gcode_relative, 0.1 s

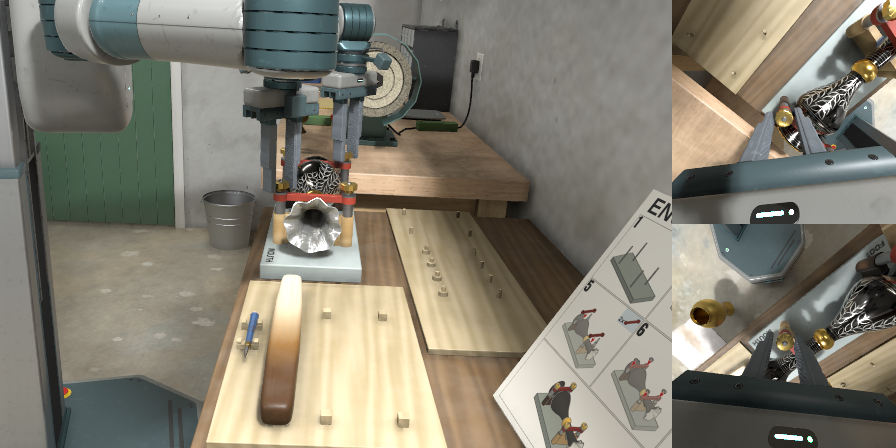R 383 -255 939, 0 1 -100, 88 48 0, 37. L 553 -80 950, 0 0 -100, -79 -61 -1, 37. Base. Camera 180 -1302 1237, 27 91 -33, 96 -26 5

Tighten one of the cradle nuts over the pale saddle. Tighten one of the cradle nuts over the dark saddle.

T1 G91 G1 X-0.5 Y-0.1 Z-0.3 A-0.4 B-0.3 C12.3 S36.6
T2 G91 G1 X0.0 Y0.0 Z0.0 A0.0 B0.0 C11.8 S36.6
